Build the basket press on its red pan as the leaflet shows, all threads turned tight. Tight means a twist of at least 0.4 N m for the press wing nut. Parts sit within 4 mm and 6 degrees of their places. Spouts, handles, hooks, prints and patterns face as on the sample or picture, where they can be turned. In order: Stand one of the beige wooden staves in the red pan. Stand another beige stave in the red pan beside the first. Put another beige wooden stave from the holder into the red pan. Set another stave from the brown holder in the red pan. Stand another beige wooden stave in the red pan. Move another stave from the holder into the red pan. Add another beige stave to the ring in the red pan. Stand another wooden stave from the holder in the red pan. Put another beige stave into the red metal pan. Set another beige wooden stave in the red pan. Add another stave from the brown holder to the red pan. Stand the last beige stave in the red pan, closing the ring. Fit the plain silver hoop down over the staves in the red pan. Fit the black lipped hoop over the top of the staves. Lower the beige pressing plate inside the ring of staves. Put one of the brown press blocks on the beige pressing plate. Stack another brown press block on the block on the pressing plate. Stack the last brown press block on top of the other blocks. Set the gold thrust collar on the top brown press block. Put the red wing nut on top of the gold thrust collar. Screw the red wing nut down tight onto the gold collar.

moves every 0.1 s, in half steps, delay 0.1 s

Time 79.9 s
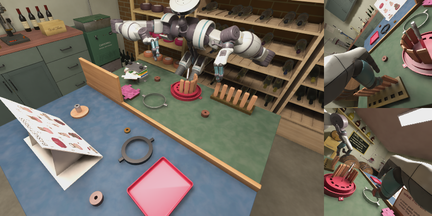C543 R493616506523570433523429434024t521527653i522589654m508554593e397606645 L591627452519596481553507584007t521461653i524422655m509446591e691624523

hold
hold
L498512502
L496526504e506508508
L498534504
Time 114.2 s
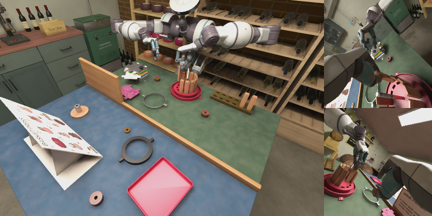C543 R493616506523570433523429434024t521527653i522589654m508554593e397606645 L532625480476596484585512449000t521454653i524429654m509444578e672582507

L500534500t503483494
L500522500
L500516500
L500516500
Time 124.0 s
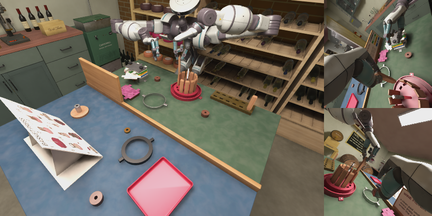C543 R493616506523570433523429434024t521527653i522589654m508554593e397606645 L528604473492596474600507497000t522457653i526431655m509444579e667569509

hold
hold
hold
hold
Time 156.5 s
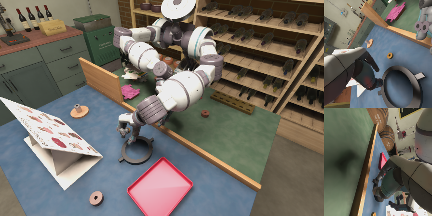C543 R495646376453581466553495416016t522532653i523584655m509555593e436588506 L459647349476594477574503432015t521467653i523417655m509446592e563596423

B537513500
B526509499
B514505500
hold
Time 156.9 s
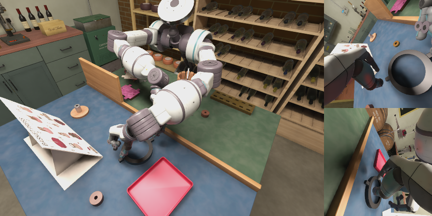C543 R491646364453581466553495416016t522532653i523584655m509555593e432588494 L455648337476594477573503432015t521467653i523417655m509446592e559596411

R504494506498498500500
hold
R500500500500500500500
hold
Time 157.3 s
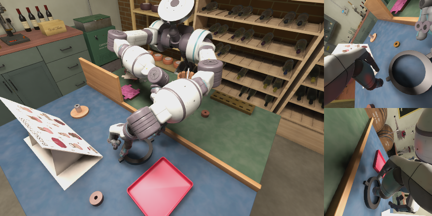C543 R492645365453581465554494416016t522532653i523584655m509555593e431588494 L456646338475594477574503432015t521467653i523417655m509446592e559596411

hold
hold
hold
hold
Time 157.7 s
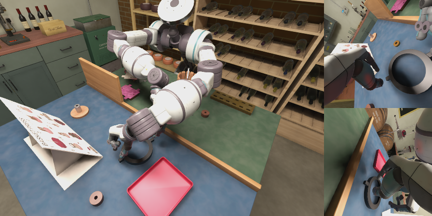C543 R492645365453581465554495416016t522532653i523584655m509555593e432588494 L456647338475594477574503432015t521467653i523417655m509446592e559596411

hold
R500520494e498528496 L500520494
R500540492e498558490 L500536492500502500500
R500554492e496578490 L498550492
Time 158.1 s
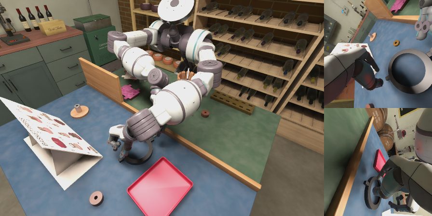C543 R492649364453581465554495416016t522532653i523584655m509555593e431594493 L456650337475594477573503432015t521467653i523417655m509446592e558598411

R498552494t500501500i500499500e496578492 L498548494t500497500i500503500
R500546498t500504500i501496500e496558498 L498544498t500494500i500506500
R502538502e498548498 L500536502i500506500
R502522502t500504500i501496500e500532498 L500520502t500495500i500506500
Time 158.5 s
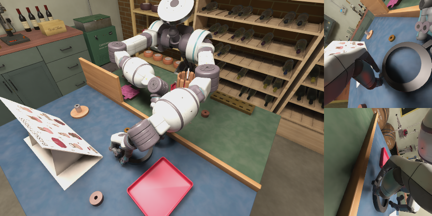C543 R491658363453581465554495416012t522535653i523581655m509555593e431607492 L455659336475594477573503432008t521462653i523421655m509446592e557602411

Rt500503500i500496500 Lt500495500i501506500
Rt500503500i500496500 Lt500495500i501506500
Rt500503500i500496500 Lt500495500i501507500
Rt500503500i500496500 Lt501496499i501505499
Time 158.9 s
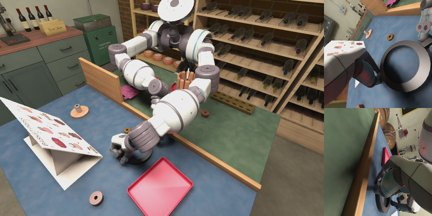C543 R492659363453581465554495416006t521539653i524576655m509555593e430609492 L455660336475594477573503432002t521459654i524426656m509446592e557603411

Rt500503500i500496500 Lt501490496i502511496m500500497
Rt500503500i501496500 Lt502483494i503516493m500501496
Rt500499500i500501500 Lt502482494i503517493
Rt501505498i501495498m500500499 Lt502482494i503518494m500500496
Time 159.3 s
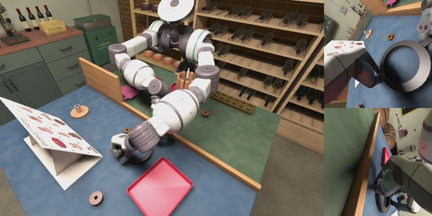C543 R492659363453581465554495416003t521540653i524574655m509555593e430609492 L455660336475594477573503432000t522458653i525428655m509447589e557603411

Rt501512497i502488496m500499496 Lm500500496
Rt502516495i503483494 Lm500500496
Rm500500496 L498500500m500500496
Rt501515495m500500496
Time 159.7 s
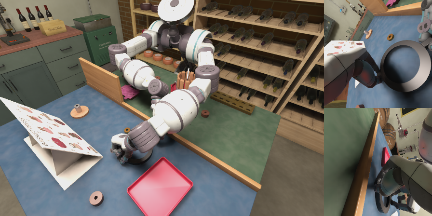C543 R492660363453581465554495416000t522542652i525572654m509554589e430609492 L455660336475594477573503432000t522457653i525428655m509446584e557603411

Rm500500496 Lm500500496
R502490506500498500500m500500496 L506490502498496500500
R506470516500492500500m500500496 L514472506498492500500
R512454538500482500500 L534454514500482500500m500499498
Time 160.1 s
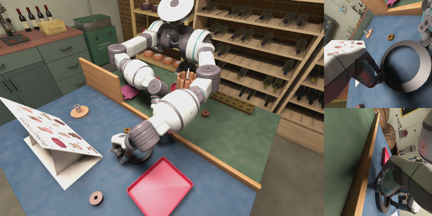C543 R492658364454581464556494417000t522542652i525572654m509554584e429608493 L456659336476594476575502434000t522458653i525428655m509446580e561601410

R518450564500468500500m500500496 L554448526500468500500
R522452582500458500500e432470552 L574448536500458500500
R524448592500450500500 L588446544500450502500
R524444598502446500500m500501498 L598444550500446502500
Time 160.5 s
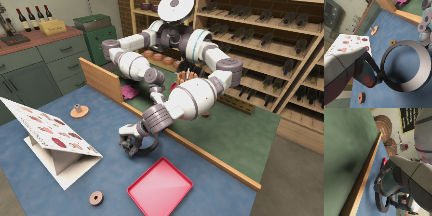C543 R496647379465580452576494435000t522542652i525572654m509554580e416602503 L470648343484594470590502457000t522458653i525428655m509445579e589590412

R520446596504444500500 L604446556500444502500
R520444590502444498500 L602444558502446502500
R518446584502444498500 L602446560502446502500
R516446580502444498500 L602446564502446500500
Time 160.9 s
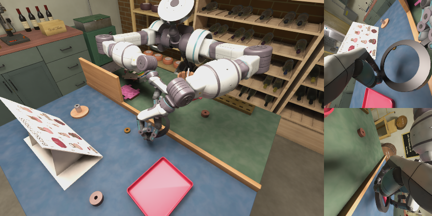C543 R501636398486580442595495470001t522542652i525572654m509555579e404600515 L492637355496594466600503495000t522458653i525428655m509445579e619578422

R516446576504442500500 L604446568502444500500e610484558
R516444572504442500500 L608444572502442498500e604504556
R518444566502440500500 L610444578502442498500
R520444562502440500500e508526488 L608442582502442498500
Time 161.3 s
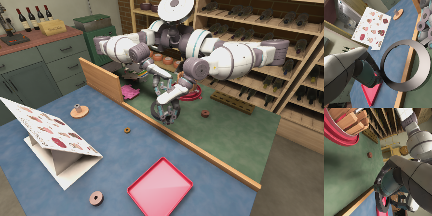C543 R506625413510580441599495510001t522542652i525572654m509555579e400605518 L514626370508594468594503534000t522457653i525428655m509445579e641578434

R522442556502440500500e518516478 L606442586502440498500
R524442550502442500500t503515496i502485495m500501500e526508470 L606442590502440498500
R524444544502442500500e534502462 L602442592502442496500
R526448540502444500500e542496454 L596446590504444496500
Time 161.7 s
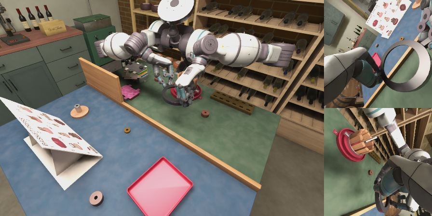C543 R511614424532580450587496549001t522542653i525572654m509556579e405608514 L536615389519595474573504568000t522457653i525428655m509445579e655587442

R524456530502454500500e538492462 L578456576504454496500
R518468520502468500500 L556466556504466496500
R510482510502482500500 L532480532504480496500
L512492512
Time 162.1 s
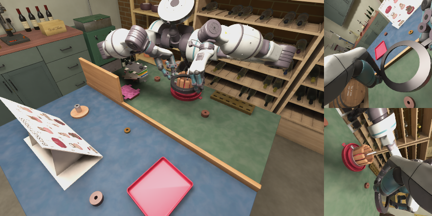C543 R515607430544581460572495569001t522543653i525572655m509556579e411607508 L548608401525595481554503584000t522457653i525428655m509445579e659589445

hold
L500498498t503482494m500499500
hold
L502498502500500498500
